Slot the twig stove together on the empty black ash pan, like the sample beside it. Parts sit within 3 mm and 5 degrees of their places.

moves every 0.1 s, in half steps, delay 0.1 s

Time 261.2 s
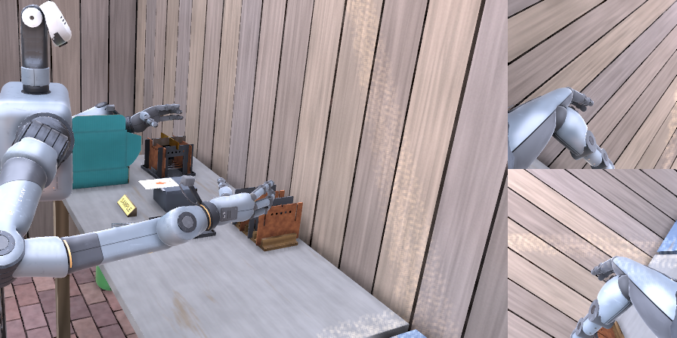C519 R511612553514489598599500485096t517487622i529606624m506607625r482607621e400626469 L437617715580487442448533421096t517513622i529394624m506393625r482393621e317647670

hold
Le493490507
Le482474519
Le477464526
L499500501e480462526
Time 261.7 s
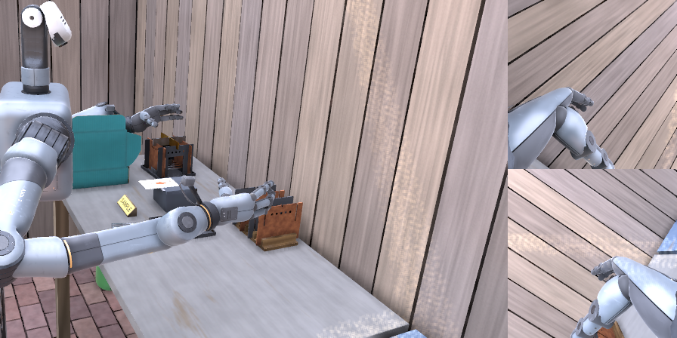C519 R511612553514489598599500485096t517487622i529606624m506607625r482607621e400626469 L437617715580487442448533421096t517513622i529394624m506393625r482393621e315644672

Le482462525
Le486468521
hold
hold
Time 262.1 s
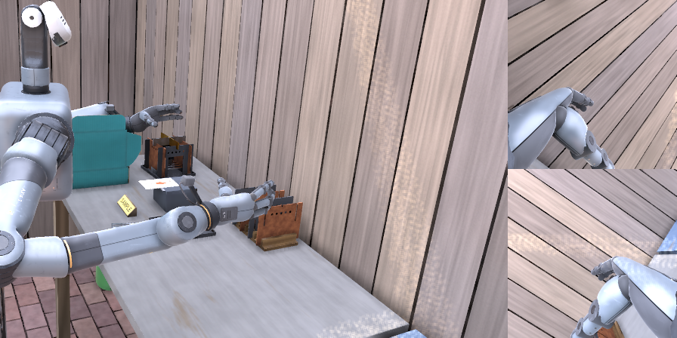C519 R511612553514489598599500485096t517487622i529606624m506607625r482607621e400626469 L437617715580487442448533421096t517513622i529394624m506393625r482393621e312637677

hold
L500486500
L500468500e499498501
L500448500e500496503
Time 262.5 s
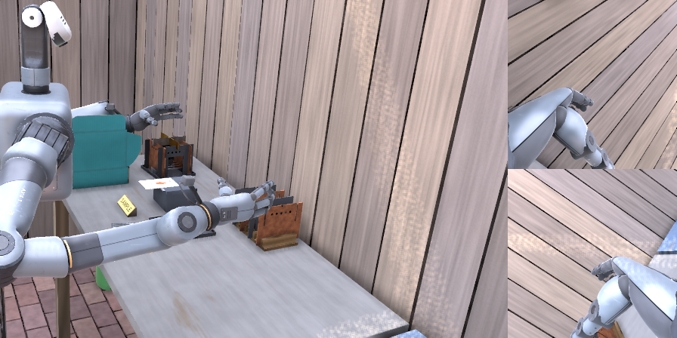C519 R511612553514489598599500485096t517487622i529606624m506607625r482607621e400626469 L437615715580487441448533421096t517513622i529394624m506393625r482393621e311636677

L500430500e498488510
L500414500e498482515
L500408500e499478520
L501404501e500472524
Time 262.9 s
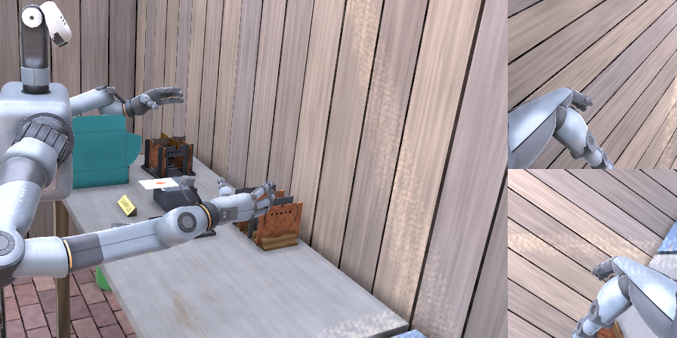C519 R511612553514489598599500485096t517487622i529606624m506607625r482607621e400626469 L437599715580487441448533422096t517513622i529394623m506393625r482393621e311633680

L501404501e499462528
L499410501e496454528
L499422501e496456525
L500442500e498466518
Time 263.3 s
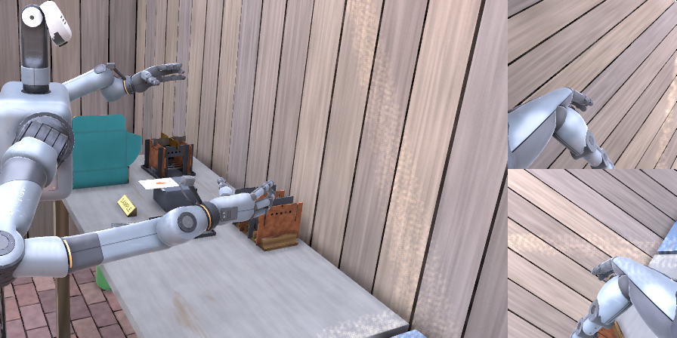C519 R511612553514489598599500485096t517487622i529606624m506607625r482607621e400626469 L436579715580488441448534422096t517513622i529394623m506393625r482393621e311625686

L500462500e498474513
L500482500e497484506
Le501498501
hold
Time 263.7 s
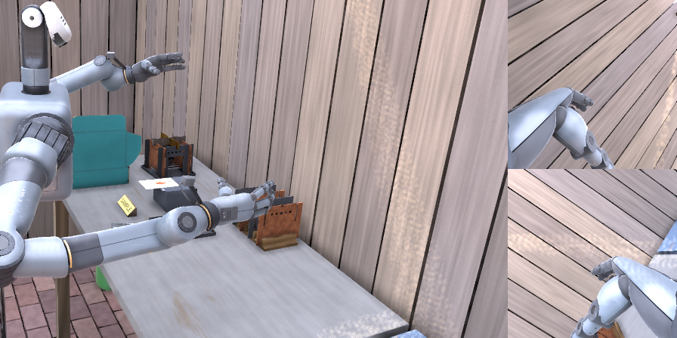C519 R511612553514489598599500485096t517487622i529606624m506607625r482607621e400626469 L437572715580487441448533422096t517513622i529394623m506393625r482393621e310619689

hold
B500500501
B500500508
B500500521
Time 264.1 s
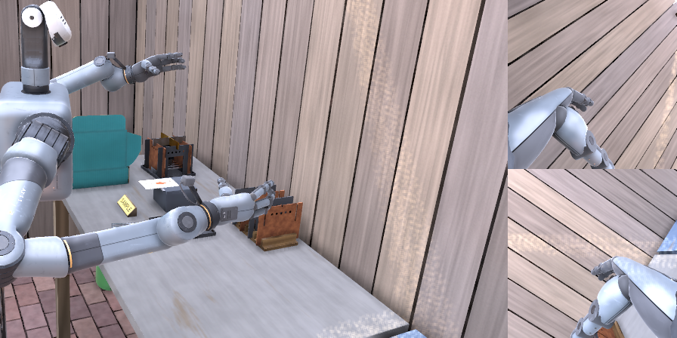C519 R511612553514489598599500486096t517487622i529606624m506607625r482607621e400626469 L436572715580487441448534422096t517513622i529394623m506393625r482393621e310619688

L499500501500498500500 B500500537
R498498504 B500500550
L497500503 B500500560
R500500503 B500500567
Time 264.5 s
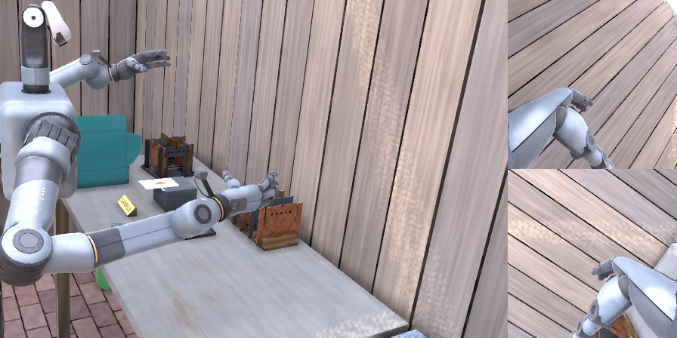C519 R513612570503489599600500497096t517487622i529606623m506607625r482607621e411626473 L420572723587487452458534416096t517513622i529394623m506393625r482393621e300619683

L497500500 B500500572
R500500500 B500500574
B500500572
B500500566
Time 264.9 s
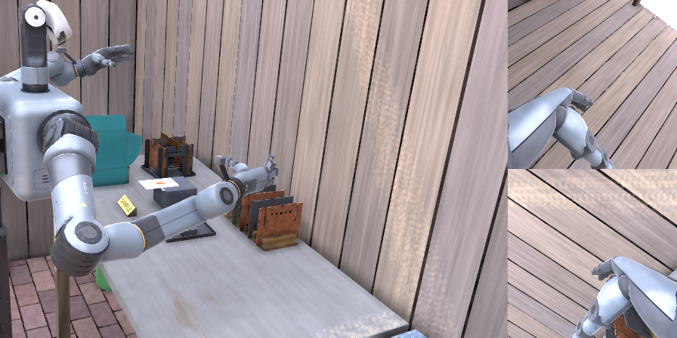C519 R512612603481489598598500519096t517487622i529606623m506607625r482607621e433627486 L388572732595487472477533409096t517513622i529394623m506393625r482393621e280619667

B500500557
B500500547
B500500534
L503500500 B500500519
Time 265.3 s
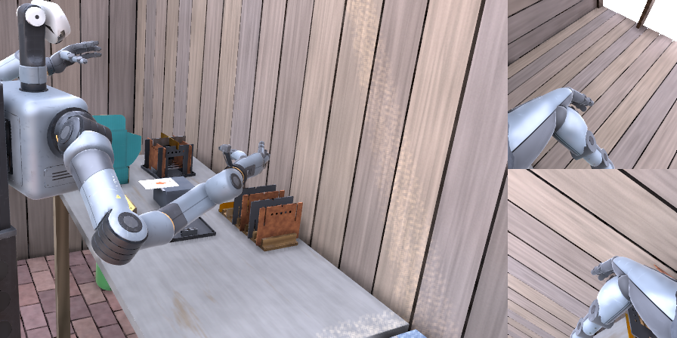C519 R506612628465489593594500535096t517487622i529606624m506607625r482607621e449627500 L363572734598487488493533406096t517513622i529394623m506393625r482393621e266619651

R503500497
R502500496 L506498500
L504498499
hold
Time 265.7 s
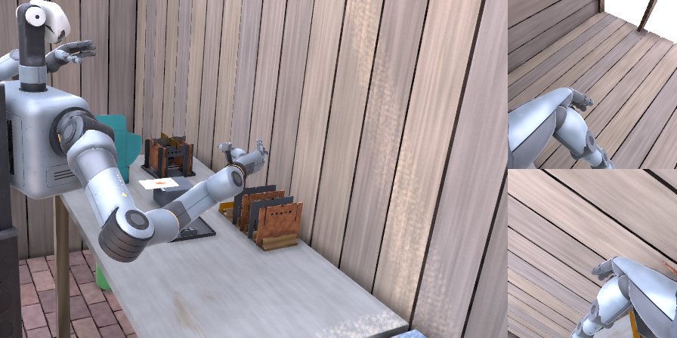C519 R505612630463489592593500537096t517487622i529606623m506607625r482607621e452626503 L360572734599487490495534406096t517513622i529394623m506393625r482393621e264619648

R500500500
hold
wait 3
R497498503500498497500
R491494508502496493500
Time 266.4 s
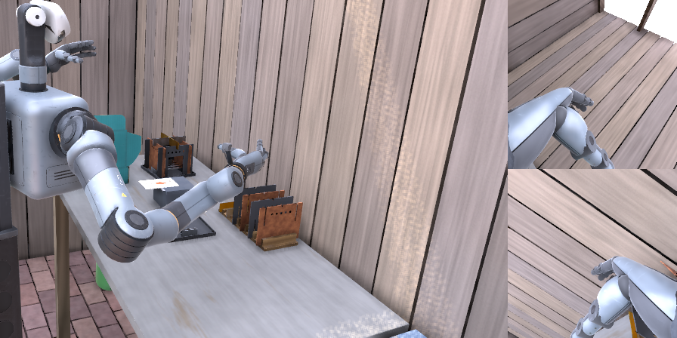C519 R506612630464489592593500537096t517487622i529606623m506607625r482607621e451626503 L360572734599487490494534406096t517513622i529394623m506393625r482393621e264619648

R484490515503494489500
R475486520505492485500
R466482528507490478500
R457478533510486472500
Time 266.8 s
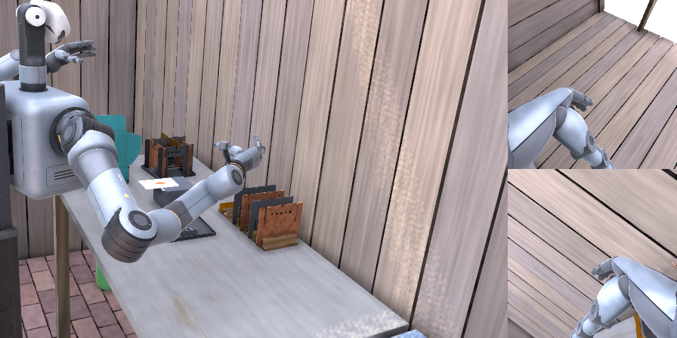C519 R502610633459490590591491541096t517487622i529606623m506607625r482607621e453627504 L360572734599487490495534406096t517513622i529394623m506393625r482393621e264619648

R449476536512484468500
R440472538512482462500
R430468539516480458500
R420466540521480451500
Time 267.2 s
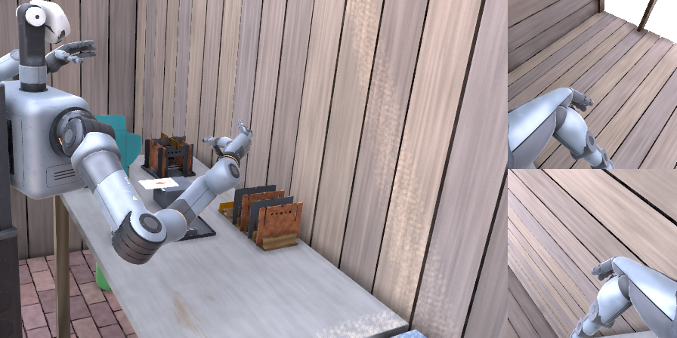C519 R490605641447494584581466549096t517487622i529606623m506607625r482607621e458631510 L360572734599487490495533406096t517513622i529394623m506393625r482393621e264619648

R412466539525478447500
R403466536528476445500e540504550
R394468531531476442500e543498553
R385472525536474438500e542498559
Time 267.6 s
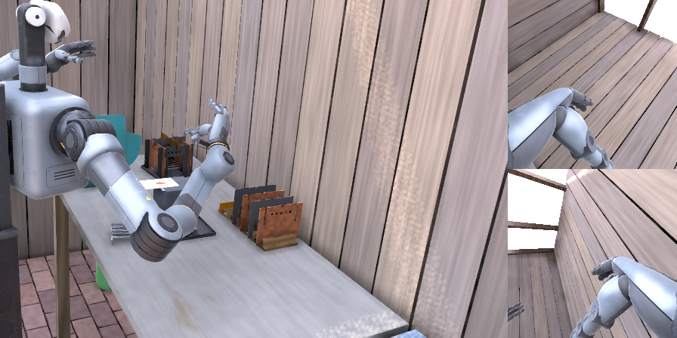C519 R471598649433504574552431550096t517487622i529606623m506607625r482607621e465634521 L360572734599487490495533406096t517513622i529394623m506393625r482393621e264618648

R380476517542474436500e544494563
R376480509547472436500e543488566
R377488501551470435500e543482572
R379498491556466436500e541476576
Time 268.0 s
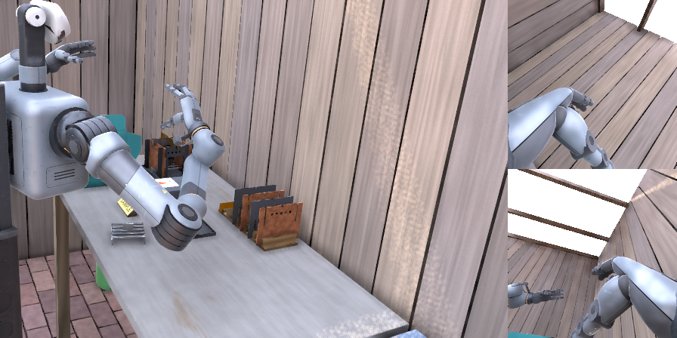C519 R444593653425517564503404529096t517487622i529606623m506607625r482607621e475633534 L360572734599487490495533406096t517513622i529394623m506393625r482393621e264619648

R381508481560464438500e540468574
R388514474557460443500e539460576
R395516468546456450500e534454577
R404522463538454455500e530448575
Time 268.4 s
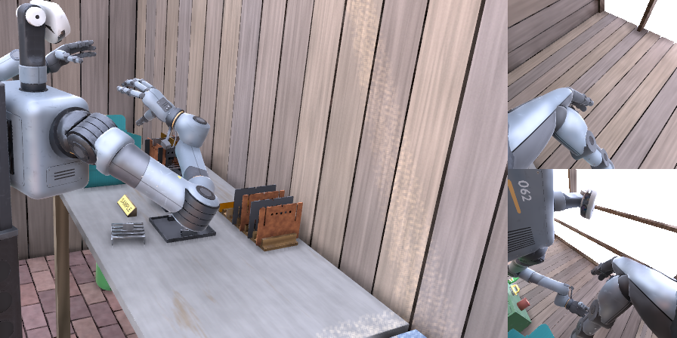C519 R418595650420528553457411483096t517487622i529606623m506607625r482607621e483626550 L360572734599487490495533406096t517513622i529394623m506393625r482393621e264619648

R413530457533454456500e526442574
R427538452531452456500e522436572
R443544452528452456500e518428565
R459550451525452456500e511424563
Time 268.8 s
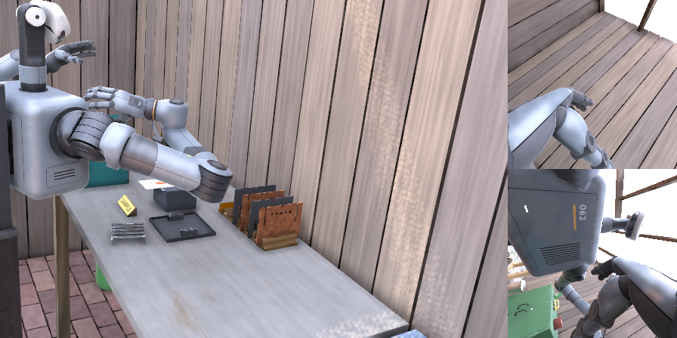C519 R399601640417544534444438444096t517487622i529606623m506607625r482607621e489615566 L360572734599487490495533406096t517513622i529394623m506393625r482393621e264619648

R476554452523452457500e506424557
R491554454521454457500e500424551
R505552458519456458500e498420545
R517550463515456460500e494414538
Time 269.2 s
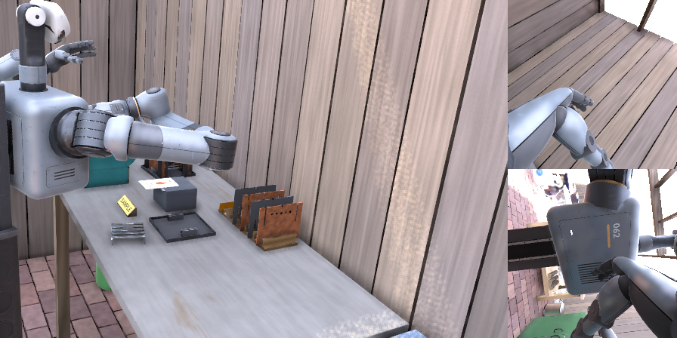C519 R393614630426565516454468417096t517487622i529606623m506607625r482607621e490598578 L360572734599487490495533406096t517513622i529394623m506393625r482393621e264618648

R530546468512458460500e487420536
R540538472510462461500e481426530
R546532477508464461500e480422523
R551526479505466463500e479424516
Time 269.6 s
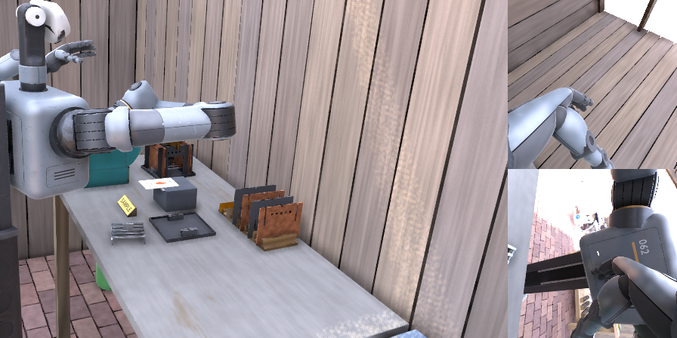C519 R399624622445584503477488403096t517487622i529606623m506607625r482607621e488581585 L360572734599487490495533406096t517513622i529394623m506393625r482393621e264618648

R553518484503470465500e477432513
R556510487502474466500e477440510
R553504490499478469500e477444507
R551500491499480472500e476446503
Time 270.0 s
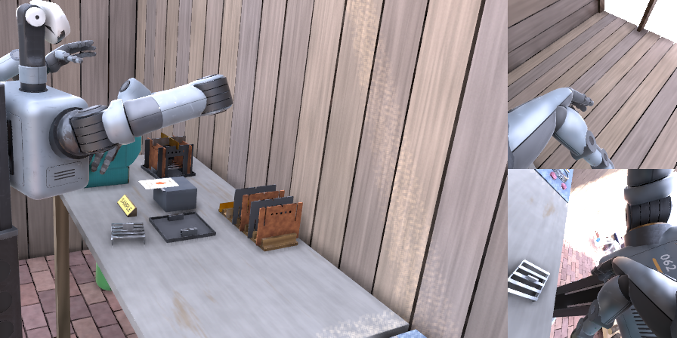C519 R411629618470595496498495400096t517487622i529606623m506607625r482607621e483566588 L360572734599487490495533406096t517513622i529394623m506393625r482393621e264619648

R547498492498482474500e476452500
R543494494498484477500e479460500
R538492495498488480500e480464499
R534492496498490483500e482468498
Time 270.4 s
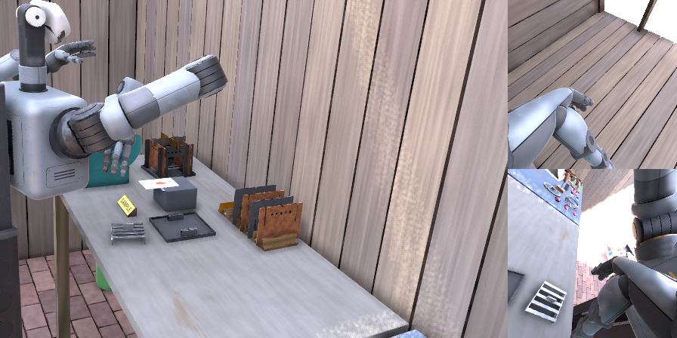C519 R422629616489599492510493401096t517487622i529606623m506607625r482607621e479556588 L360572734599487490495534406096t517513622i529394623m506393625r482393621e264619648

R527492497498492486500e486476499
R520492498498494489500e489482499
R513494499499496493500e492488500
R507498499
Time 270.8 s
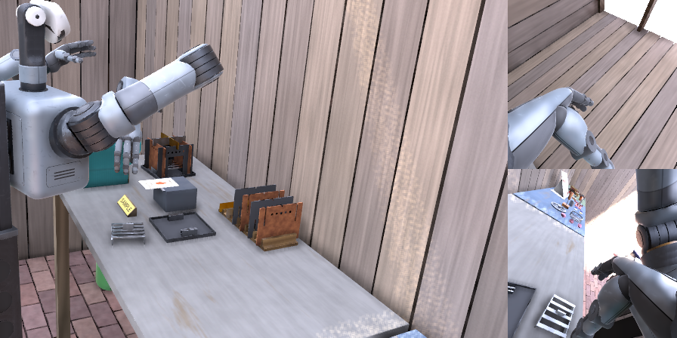C519 R429628615500599490515490402096t517487622i529606623m506607625r482607621e476550587 L360572734599487490495534406096t517513622i529394623m506393625r482393621e264619648

hold
hold
hold
R497516497t500503501i500497501m500497500r500497500 L505504493501504504500
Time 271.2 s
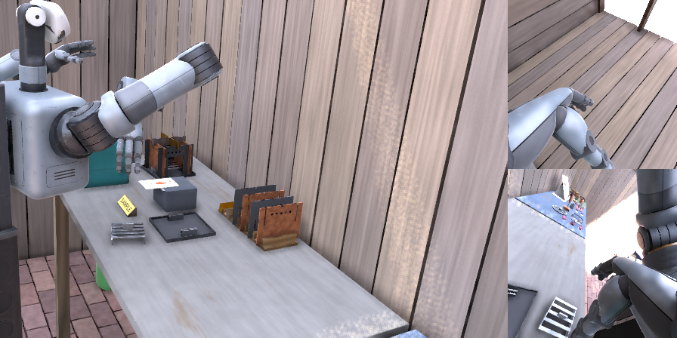C519 R430627615502599490516490402096t517487622i529606623m506607625r482607621e475550587 L360572734599487490495534406096t517513622i529394623m506393625r482393621e264619648

R496536496t500508502i499492501m500491500r501491500 L512508486504506510500
R496562493t500511501i499489501m500488500r501488500 L519512480509510516500
R496580490499500501500t500511501i499488500m500488500r501489500 L527516470512516522500
R496590490t500511500i499489500m500488500r501488500e502538541 L531518466511520527500
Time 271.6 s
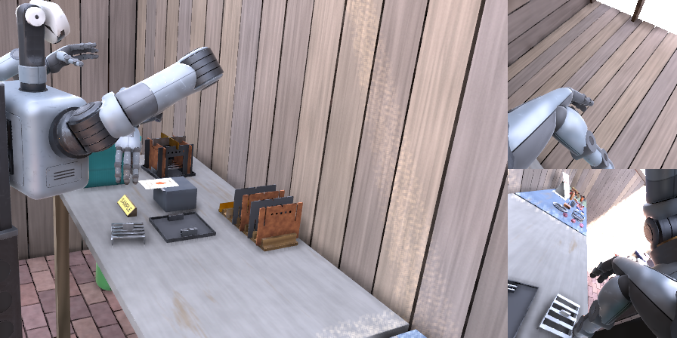C519 R429637614502599489516489402083t517497624i528596625m506597625r483596621e476553590 L363574730599497483486537408096t517513622i529394623m506393625r482393621e264619648

R496586490499500501500t500511500i499489500m500488500r501488500e499538541 L534518464513520529500
R496568490499500501500t500511500i499488500m500488500r501488500e498534531 L533520462513520529500
R496546493t500511500i499489500m500488500r501488500 L533520462513520529500
R497522497t500510500i499488500m500488500r501488500 L535518461514520528500e499468523
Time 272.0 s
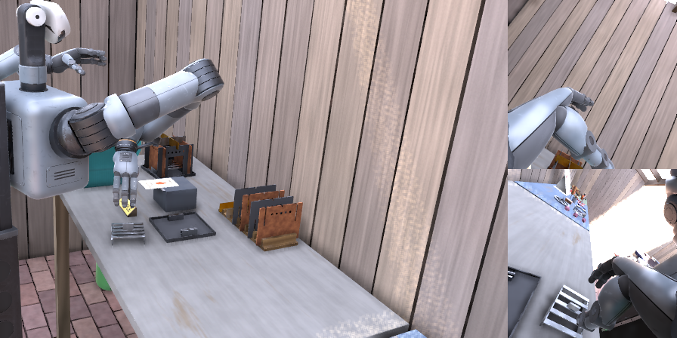C519 R428654612501599488516488402055t517510624i527581625m506581625r484581621e476561599 L371580722593520470464540416096t517513622i529394623m506393625r482393621e264616652

Rt500509500i499488500m500488500r501488500 L535518461514520528500e500464524
Rt500509500i499494500m500495500r500495500 L536520462513520529500
Rt500510500i500495500m500495500r500495500 L536520462514520530500
Rt500507498i499494498m500496499 L537520461514520530500
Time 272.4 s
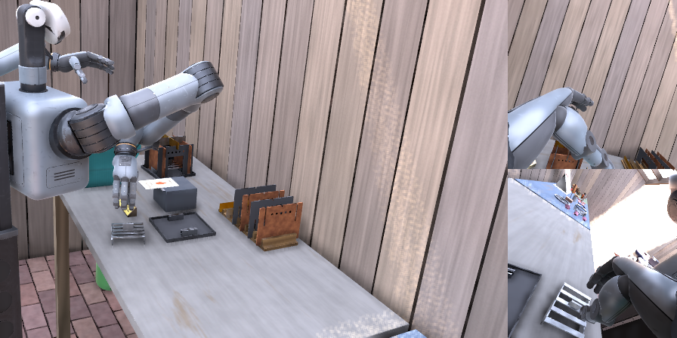C519 R428656612501599488516488402031t517522624i526569625m506570625r485569621e476563600 L378585713581543460443538427096t517513622i529394623m506393625r482393621e264609657

Rt500501500i500498500m500498500 L537520461513520529500
Rt500503500i500498500m500499500 L537520461513520529500
Rt501516496i499492498m500496499 L537520461514520528500
Rt500501500i500501500m500499500 L537522461514520528500e518442532
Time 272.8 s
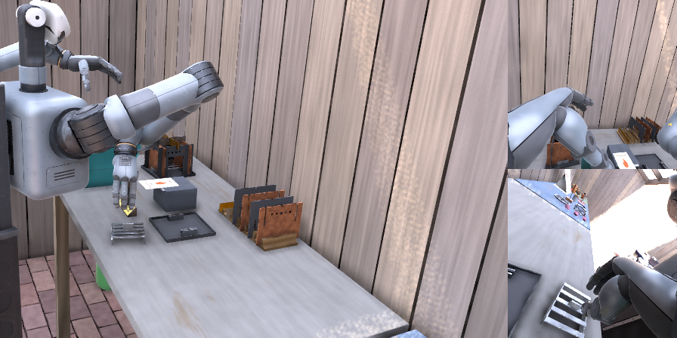C519 R428656612501599488516488402022t517527623i525565624m506567624r486567621e476563600 L385590704562564454425530441096t517513622i529394623m506393625r482393621e267600664

L539522459513518529500
L539522459513518529500
R501500499 L536520459511520527500
L536520462513518526500
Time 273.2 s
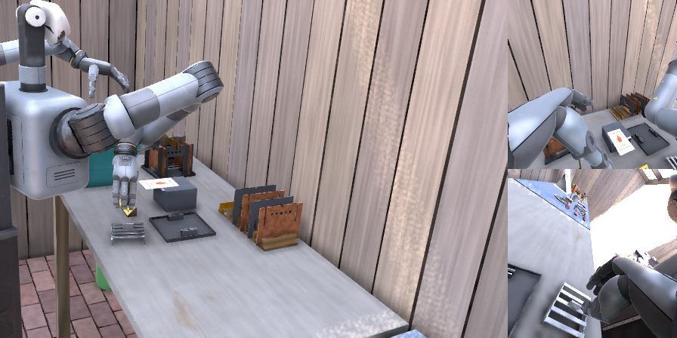C519 R428656612501599488516488402022t517528623i525566624m506566624r486567621e476563600 L393596695539580454412517455096t517513622i529394623m506393625r482393621e272588671

L533518465511516525500
L526514472509514519500
L518510481505510512500
L508504490503504506500
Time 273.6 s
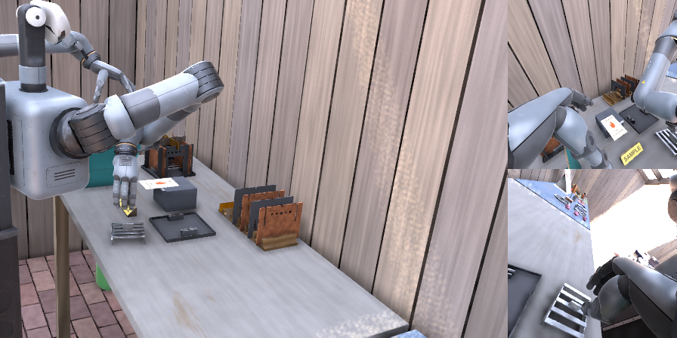C519 R428656612501599488516488402022t517527623i525566625m506566624r486567621e476563600 L399600688520588457406505467096t517513622i529394623m506393625r482393621e280575677

hold
hold
hold
hold
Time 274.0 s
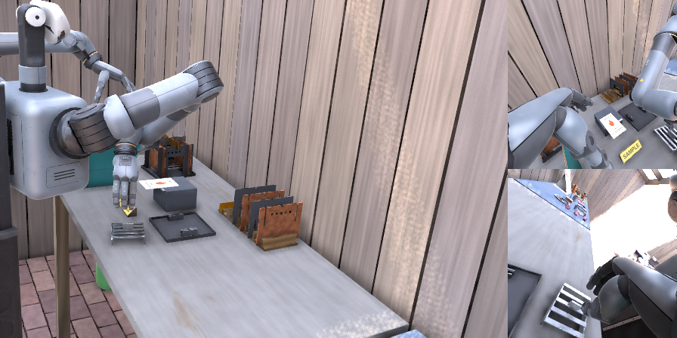C519 R428656612501599488516488402022t517527623i525566625m506566624r486567621e476563600 L399601688518589457406504467096t517513622i529394623m506393625r482393621e281572677

hold
hold
R499516499501498501500
R499532496
R500548494
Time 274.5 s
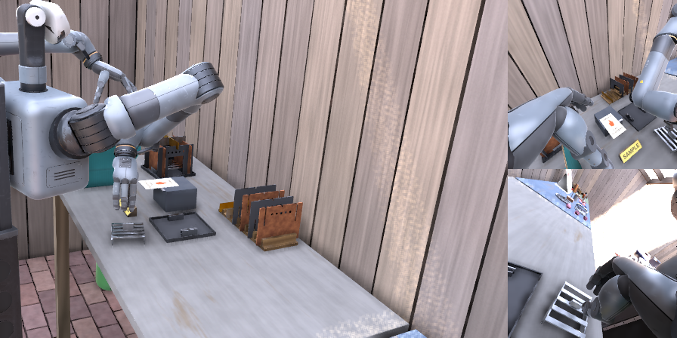C519 R428658611500599489517489402022t517527623i525566625m506566624r486567621e476564600 L399601687518589457406504467096t517513622i529394623m506393625r482393621e281573677

R500558494t500502500i500498500m500498500r500497500
R499552496t500504500i500496500m500495500r500494500
R499538499501500501500t500504500i500496500
R501520499t500504500i500495500m500495500r501494500
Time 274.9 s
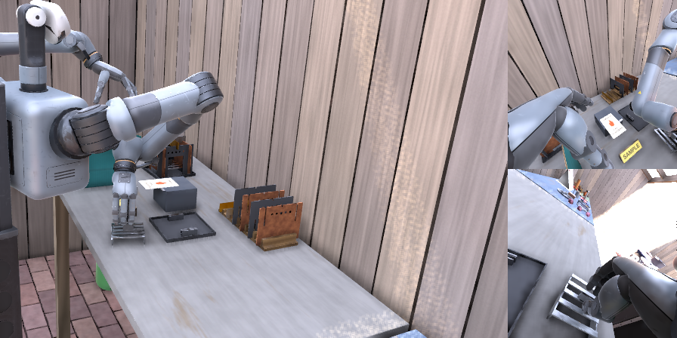C519 R428669611500599488517489402017t517530623i525564625m506563625r486563621e476571605 L399601688518589457406504467096t517513622i529394623m506393625r482393621e281573677

R501506499t500504500i500495500m500495500r501494500
Rt500504500i500495500m500495500r501494500
Rt500504500i500495500m500501500r501494500
R499500501t500504500i500495500m500502500r500495500
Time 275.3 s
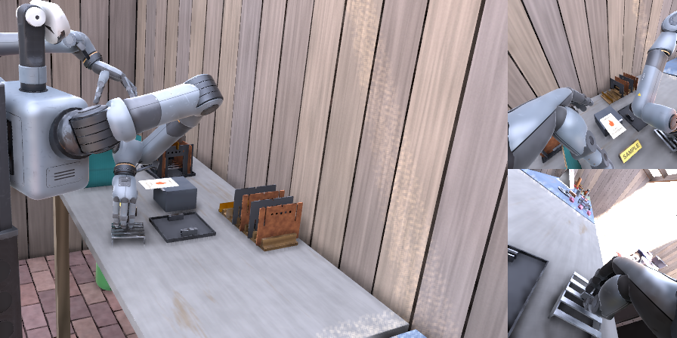C519 R428671610500599489517489402007t517534623i524558625m506558625r487555621e476572605 L399601687518589457406504467096t517513622i529394623m506393625r482393621e281573677

Rt500504500i500495500
Rt500504500i500499500
Rt500501500i500498500m500499500 L500500500
Rt501514495i499491496m500495498
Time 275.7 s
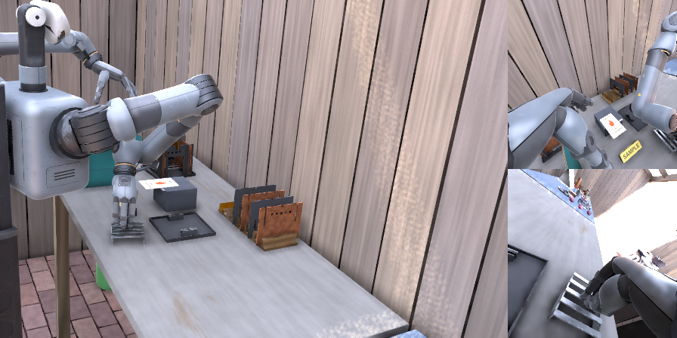C519 R428671611500599489517489402004t517538624i524555625m506560625r487551621e476572605 L399601688518589457406504467096t517513622i529394623m506393625r482393621e281573677

Rt503527487i499482492m500491496
Rt505536480i498477488m500489495
hold
Rt507534481i498476488m500489495r500499500
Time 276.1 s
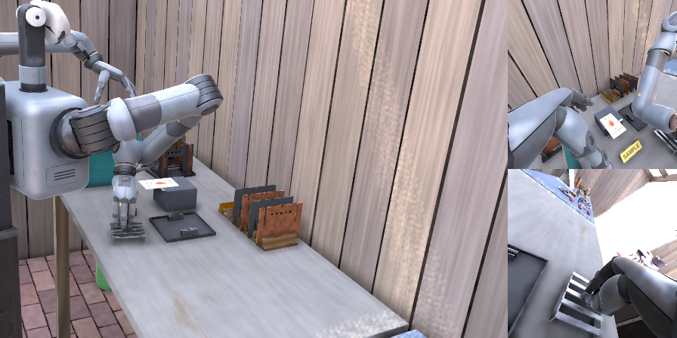C519 R428671611500599489517489402000t515541622i524554625m506558624r487551621e476573606 L399601688518589457406504467096t517513622i529394623m506393625r482393621e281573677

hold
R500492500
R500480500
R500466500
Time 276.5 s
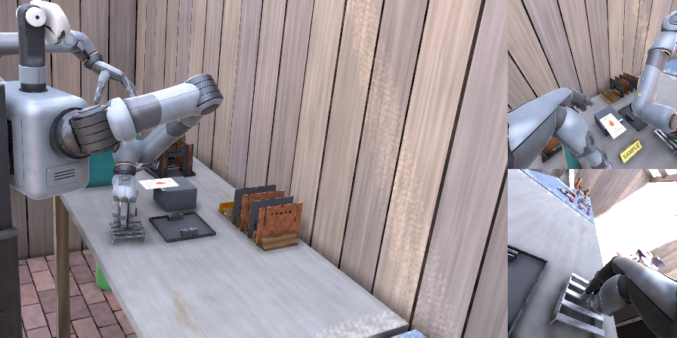C519 R428670611500599489517489402000t515541622i524554625m506558624r487550621e476572605 L399601688518589457406504467096t517513622i529394623m506393625r482393621e281573677

R500452500
R500436500e500458476
R499426499e499450469
R500432500
